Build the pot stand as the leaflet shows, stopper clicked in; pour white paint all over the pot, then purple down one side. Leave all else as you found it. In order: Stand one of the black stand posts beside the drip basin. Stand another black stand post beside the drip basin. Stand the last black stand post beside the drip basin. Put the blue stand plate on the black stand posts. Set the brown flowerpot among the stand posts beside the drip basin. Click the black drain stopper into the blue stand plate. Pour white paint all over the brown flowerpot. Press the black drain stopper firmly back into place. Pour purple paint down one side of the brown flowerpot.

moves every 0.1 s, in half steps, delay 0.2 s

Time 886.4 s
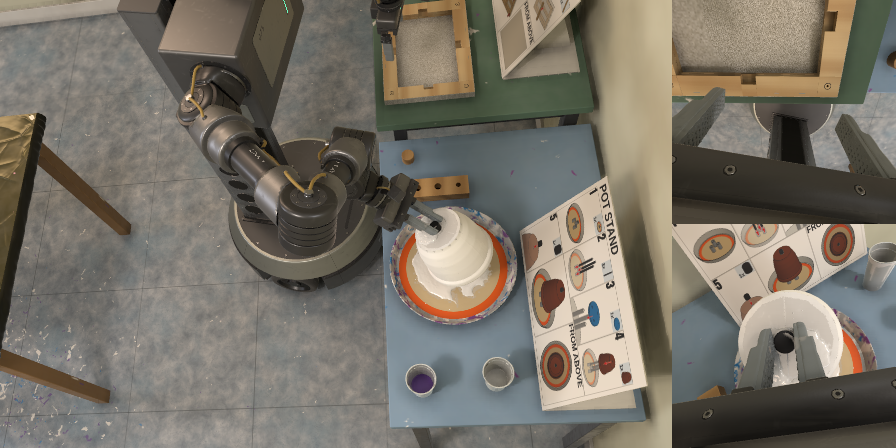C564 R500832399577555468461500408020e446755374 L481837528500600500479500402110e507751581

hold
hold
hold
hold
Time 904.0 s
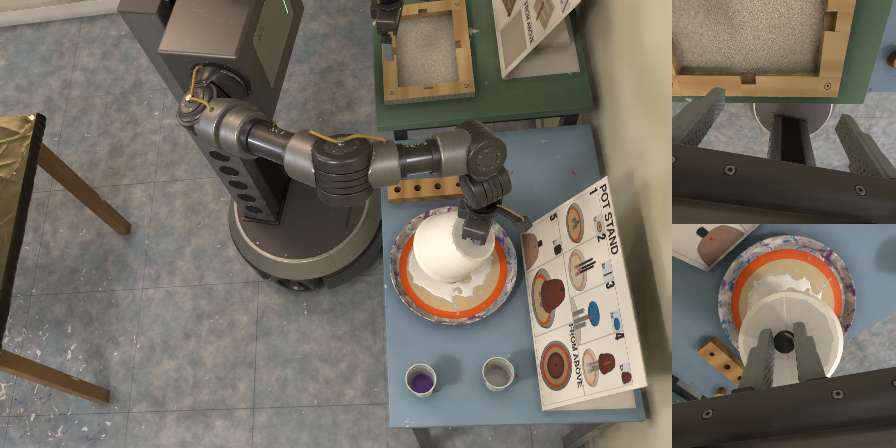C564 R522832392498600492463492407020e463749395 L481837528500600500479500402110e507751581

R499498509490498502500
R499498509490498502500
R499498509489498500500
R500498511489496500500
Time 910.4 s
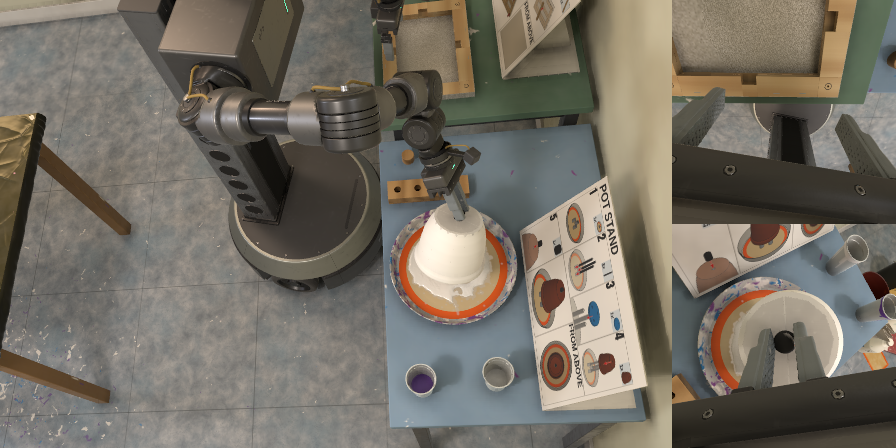C564 R513833404533579448465459416020e463738403 L481837529500600500479500402110e507751581

R488514475530500488500e431548388
R492510480528500489500e433548404
R494510485525500488500e439544423
R496508489522500489500e444540436
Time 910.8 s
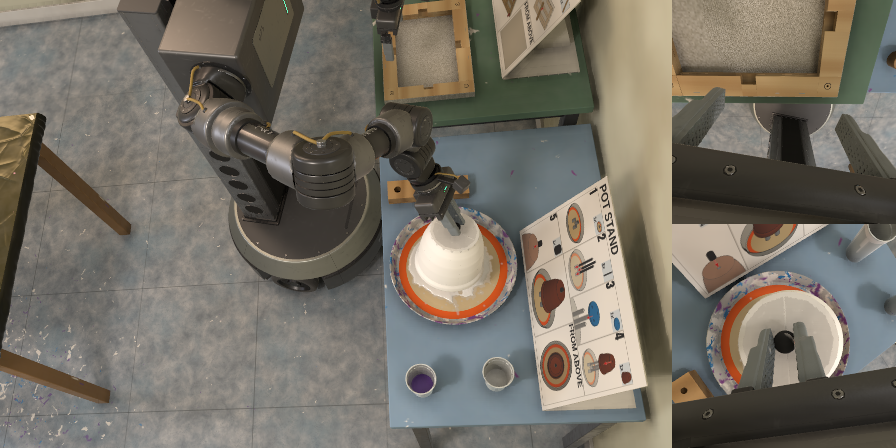C564 R511837398540585465462480410020e450746381 L481837528500600500479500402110e507751581

R494506491519500493500
R495500493517500493500
hold
hold
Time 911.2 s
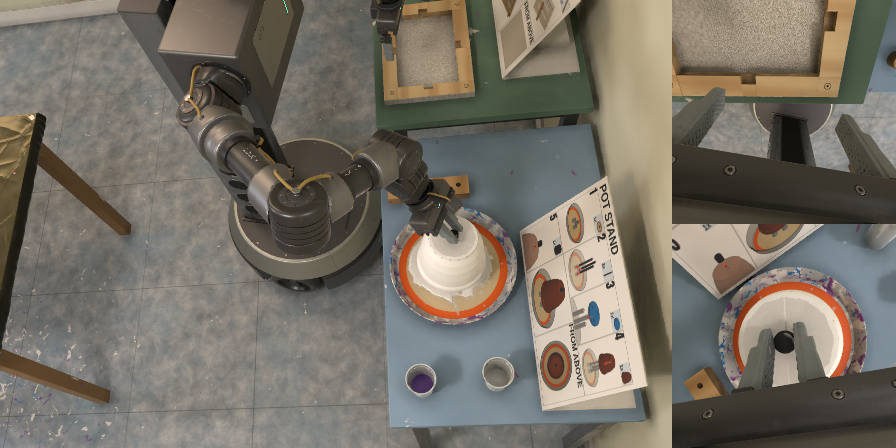C564 R510839396545586477461496408020e440753370 L481837528500600500479500402110e507751581

R501498502
R501498502500500500500
hold
hold
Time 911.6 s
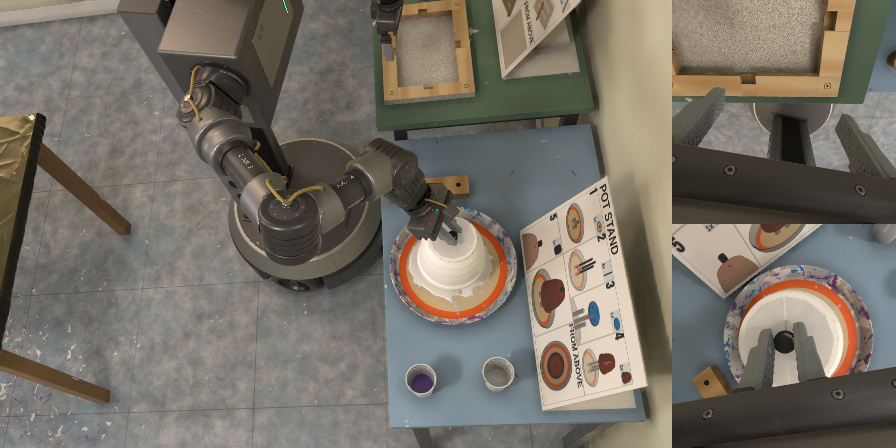C564 R510839396547586480461499408020e439753369 L481837529500600500479500402110e507751581

hold
hold
R500500500
R500504500
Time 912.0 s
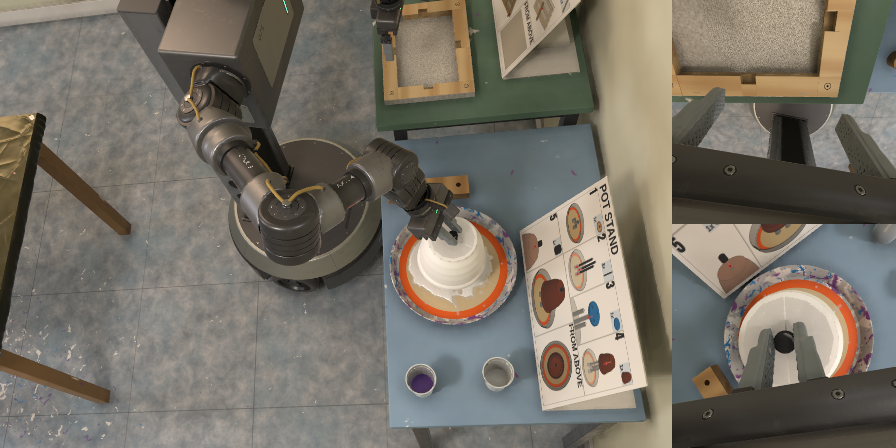C564 R510839396547586480461500408020e439753369 L481837528500600500479500402110e507751581

R500508500
R500508500500500500522
R500504500
R498502501
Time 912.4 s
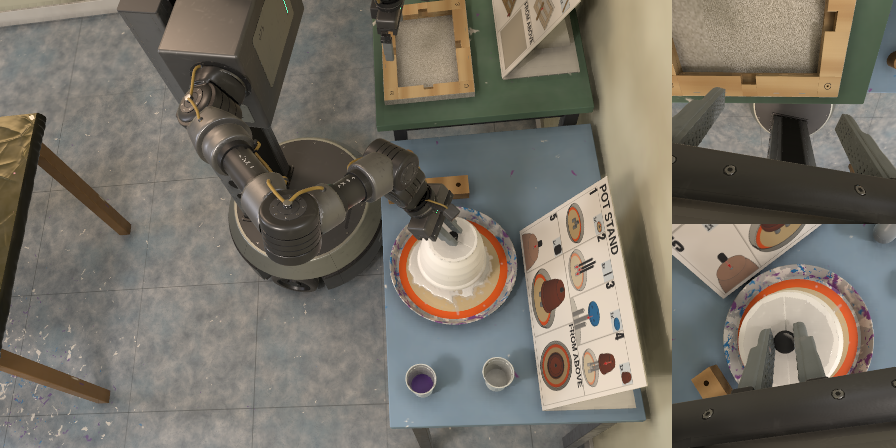C564 R510840395547586480461500408020e439754369 L481837528500600500479500402110e507751581

hold
hold
hold
hold
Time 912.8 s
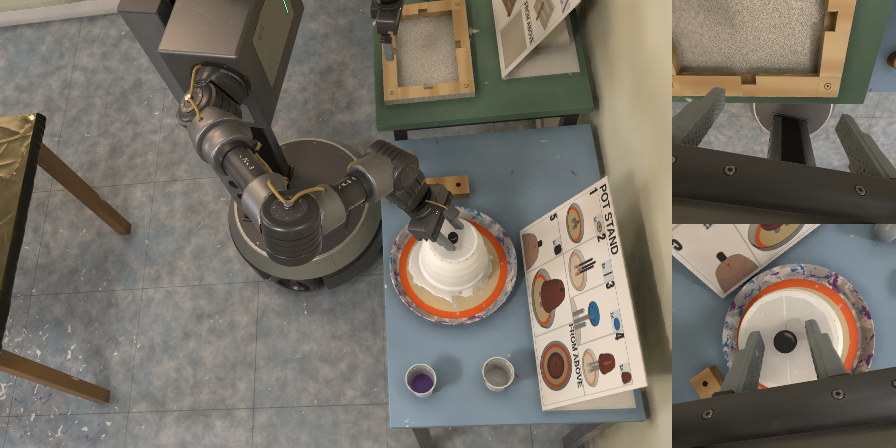C564 R510840396547586480461500408042e439754369 L481837529500600500479500402110e507751581

hold
hold
hold
R500478500
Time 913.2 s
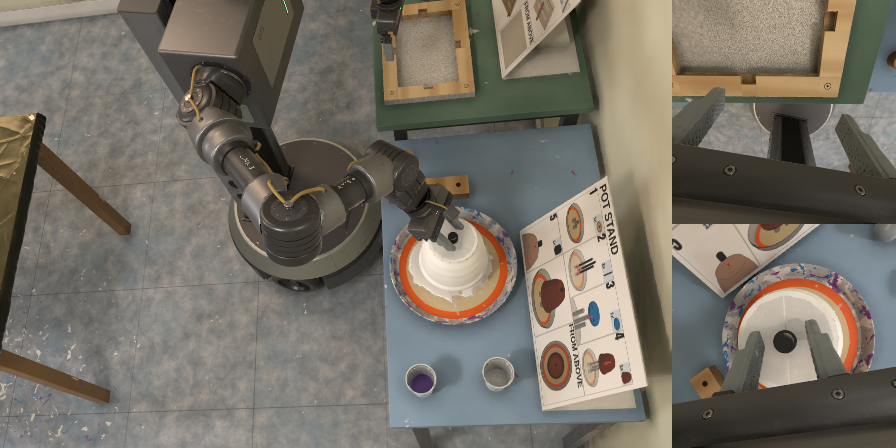C564 R510840396547586480461500408042e439754369 L481837529500600500479500402110e507751581

R499458498500500500503
R493450483499502496500
R485462463498504494509
R475480432494508491500
